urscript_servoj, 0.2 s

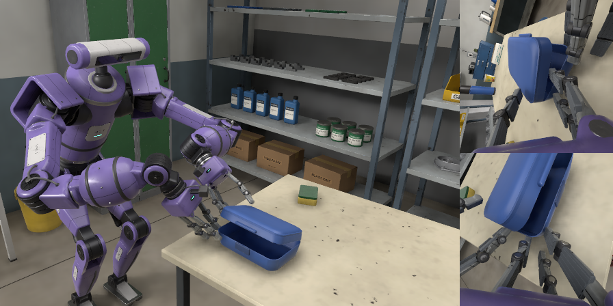R joints 90 49 -33 87 -107 72 36, 759 -24 39, 31 51 -80, 22 -86 -46, 22. L joints 89 55 -48 112 -162 80 15, 767 81 79, 85 0 -53, -43 -58 -69, 63. Torso joints 236. Camera 1448 -694 648, -64 68 -36, 72 70 4
servoj([1.5643, 0.8580, -0.5824, 1.5137, -1.8742, 1.2652, 0.6338]) # right
rq_move(211) # right
servoj([1.5540, 0.9576, -0.8457, 1.9515, -2.8321, 1.3970, 0.2700]) # left
rq_move(130) # left
set_torso([0.236])

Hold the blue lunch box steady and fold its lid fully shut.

servoj([1.5606, 0.8557, -0.5828, 1.5138, -1.8773, 1.2580, 0.6334]) # right
servoj([1.5800, 0.9764, -0.8905, 1.9654, -2.8181, 1.3896, 0.1689]) # left
